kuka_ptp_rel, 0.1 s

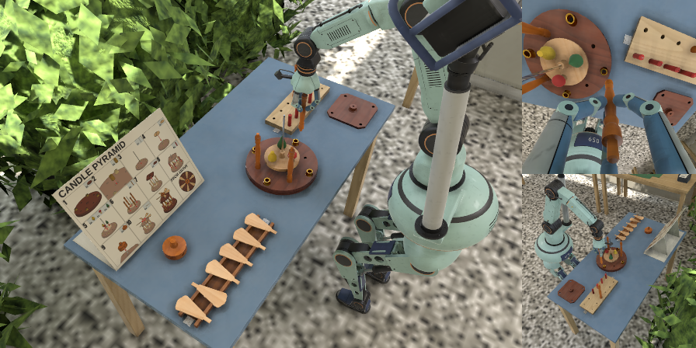R joints -3 8 111 -3 50 108, 411 17 198, 1 -3 -100, -23 -97 2, 13, tips 0 -12 146, 13 8 146, -13 8 146. Torso joints 195. Base. Camera -79 1065 1186, 34 -55 -76, -84 -54 1

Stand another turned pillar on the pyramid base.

PTP_REL {A1 -2.42, A2 -0.33, A3 2.97, A4 -0.73, A5 -2.50, A6 3.00}
GRIP(0.0)
